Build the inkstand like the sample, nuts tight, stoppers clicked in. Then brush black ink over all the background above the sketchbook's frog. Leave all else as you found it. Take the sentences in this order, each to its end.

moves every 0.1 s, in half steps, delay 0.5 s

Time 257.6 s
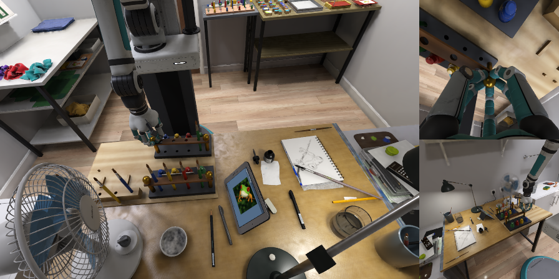C550 R440639373500600500406500535018t500484645i516494646m511514646r491515646l484496645e435489427

R497496503500494500500t503526482m470472466
Rt503526482r520465466l536502473
Rt503526481i465519464m472472466l536503472
Rt502520487i469513474m479475477r517473477l529503481
Rt501507496i489506493m491492494r506489494l511501495
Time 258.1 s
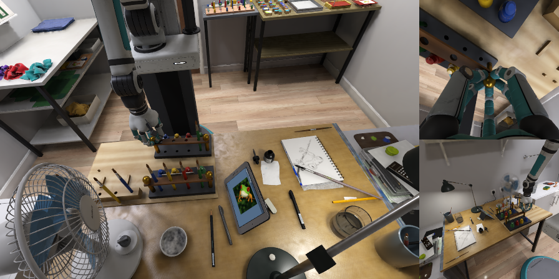C550 R440639373500600500405500530018t500484645i516496646m509515646r489514646l484494645e435489427

Rt500499500i500501500m499500500r499500500l501500500
Ri501501500m499501500l500499500
Rm499501499r499500499l500499499
Rt500500499i500501499m499501499r500500499l500499499
Rt500498499i502500499m500503499r499502499l498499499
hold
Ri502501499
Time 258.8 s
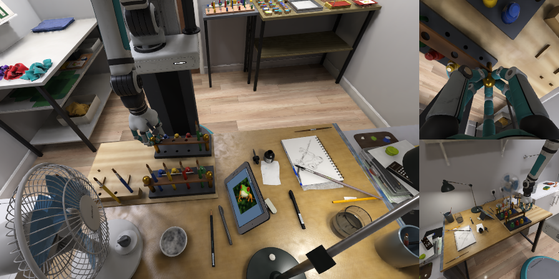C550 R439638373500600500404500527022t500481646i518497646m511515647r488515647l482494646e435489427

Ri500501499
Ri500499500m501500500r499501500
Rt500499501i501497501m502500501r499502501l499500501
Rt500498501i501496501r500502501l498500501
Ri501497501
R498496501i501498501
R498484501m501500500
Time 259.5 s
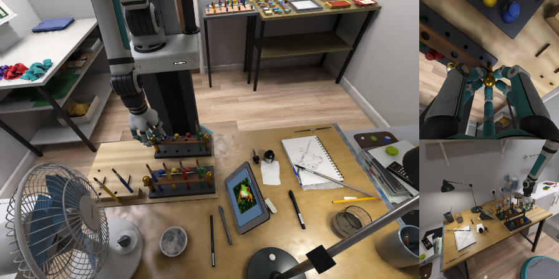C550 R439638373500600500404500528027t500479645i521497645m511519646r487517646l480493645e435489427

R498472501
R498468501
R498470501
R498482501
hold
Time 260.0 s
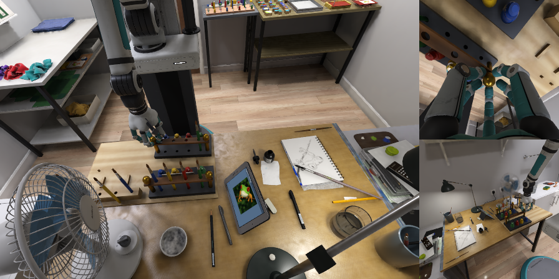C550 R439638373500600500404500528030t500477646i522493646m513519647r486519646l478493646e435489427

hold
hold
hold
hold
hold
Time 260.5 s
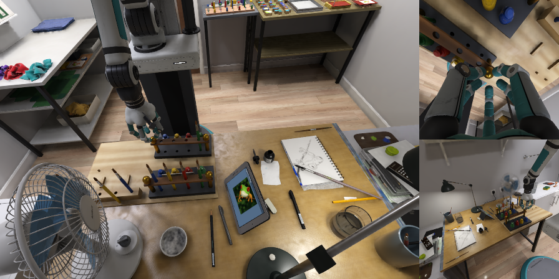C550 R439631373500600500404500528030t500477646i522493647m514519647r486519646l478493646e434486432

R499500504
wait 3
R500504500500484500500
R502510499500470500500
R502514501500466500500
R499512502500466500500
R499512502500466500500
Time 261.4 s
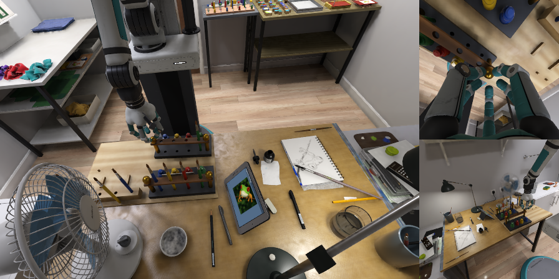C550 R439632373500600500404500528030t500477646i522493647m514519647r486519646l478493646e434486432

R499514502498466499500
R498514501498468499500
R498510501500470500500
R498506501500480500500
hold
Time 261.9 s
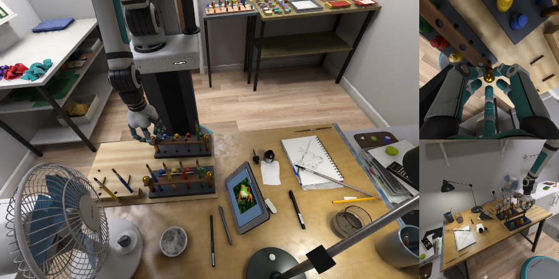C550 R440635373500600500400500503030t500477646i522493647m514519647r486519646l478493646e435487430

hold
hold
R499498502t500503500i497501500m498497500r502497500l502501500
Rt500504500i495501500m497496500r503496500l504502500
Rt500504500
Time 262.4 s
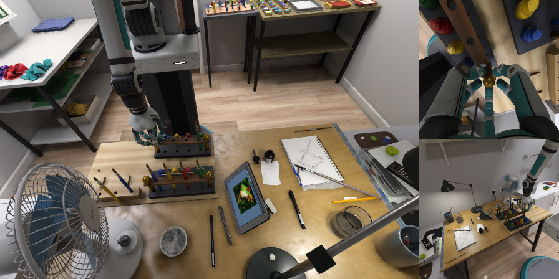C550 R440638373500600500403500476030t500477646i522493647m514519647r486519646l478493646e435489427

Rt500504500i495502500m497496500r501500500l504502500
Rt500504500i495502499m500500499r500500499l502501500
Ri498501499m499499499r501498499l501500499
Rt500510494i484505490m489486490r511485490l516505490
Rt500520486i471509478m481474478r520473478l530509478
Rt500525481i465511470m477468470r523468470l536512471
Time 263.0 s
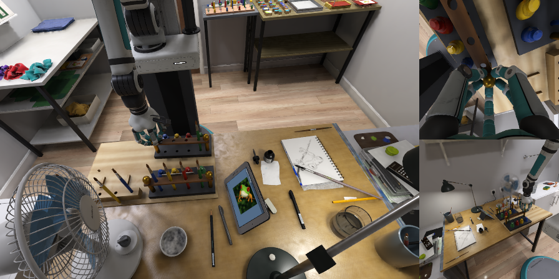C550 R440638373500600500403500476024t500481646i518494647m512516647r488517647l481494647e435489427

Rt500525481m477469469r523468469l536512470
Rt500526481i464512469m476469468r523468468l536513469
hold
Ri464512468
hold
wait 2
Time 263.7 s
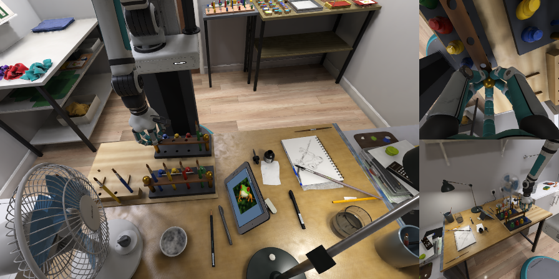C550 R440638373500600500403500476018t500484645i515495645m511513646r489515646l483494645e435489427

hold
R499494502
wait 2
R499494502500504500500
R498494501500510500500
R498494501501514498500
R498494501501516498500
R498494501500516500500
R499494502498516499500t500526481m474470468r521467468
R500494500498518499500m473471468r520466468l537510469
R498494499500518500500
R498494499500512500500i465515468r519465468l537508469
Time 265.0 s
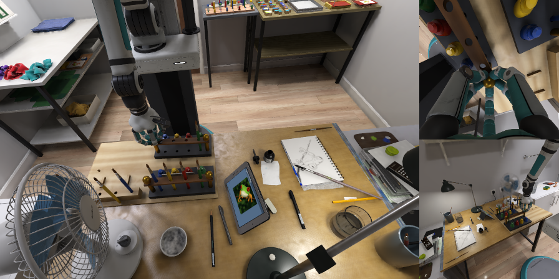C550 R440638373500600500402500482018t500484645i515494645m511513646r490515646l483495645e435489427

hold
Ri466517469m471473468r518465469l537506470
hold
Ri466518468r517464468l538505469
R498494499501506498500
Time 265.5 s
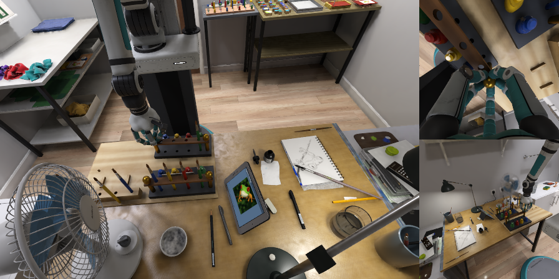C550 R440638373499600500400499497018t500484645i514493645m513512646r492516645l483497645e435489427

R498494499501512498500m470473467l538504469
R498494499498516499500
R498494499498518499500i467519468m469474467l538503469
R498494499500518500500
R498494499500518500500i467521468m468475467r515463467l539501469
R498494499498518499500
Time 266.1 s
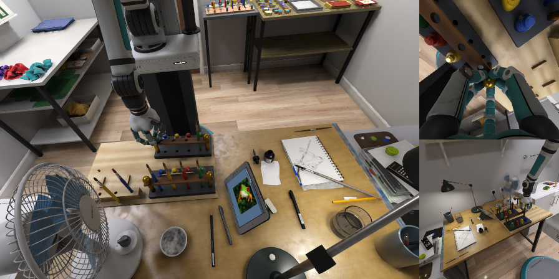C550 R440638373500600501400500502018t500484645i514492645m513512646r492516645l483497645e435489426

R498494499499518498500t501526481i468523469m466476468r514461468l539499469
R496494499501520498500
R496494499500520500500t501526481i469524468m465477467r512460467l539497469
R498494499498516499500t501526481i469526469m464478468r511460467l540496469
R498494499498510499500t501526480i470527468m464479467r510460467l540494468
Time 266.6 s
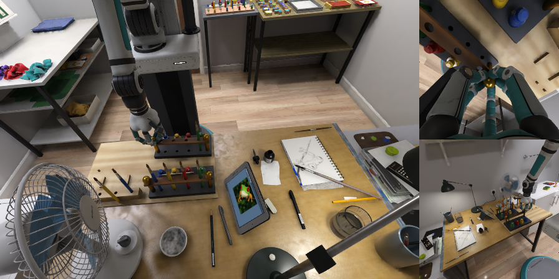C550 R440638373499600500401499516018t500484645i514491645m514511645r494517645l484498645e435489426

Rt501526480m463480467r509460467l540493468
Rt502526480i470528468m462480467r509459466
Rt502526481r509459467l540492468
R496494499500498500500t502526481i471529468m461480467r508459467l540491468
R498494499500486500500t502526481i471530468m461481467r508458467
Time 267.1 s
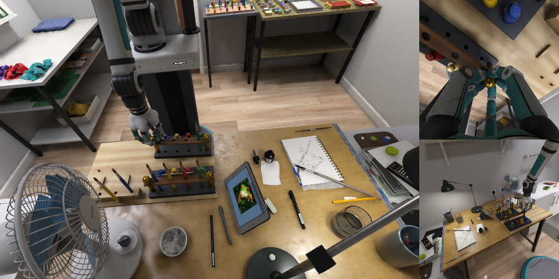C550 R440638373500600500404500528018t500484645i513490645m515509645r495517645l484499645e435489427

R498494499498476499500t502526481l541490468
R498494499498474499500t502526481i471530468l540490469
R498494499500480500500t502526481m462480467r509458466
Rt502526481i471529468
Rt503523483i475525473m467476466l529524471
Rt501526482i473498479m484477479r523463465l528529472
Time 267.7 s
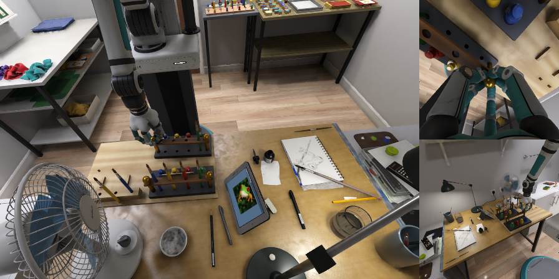C550 R440638373500600500402500521018t500484645i514491645m514510645r494517645l484497645e435489426

Ri486491492m506472485r531481474l528527471
Rt500519487i489491497m508481494r529493484l526521476
Rt500507496i501492504m507495502r513498496l511508493
Rt500498500i507496505m508503505r502506503l498502501
Rt500495501i513489510m515506509r503513506l494501502
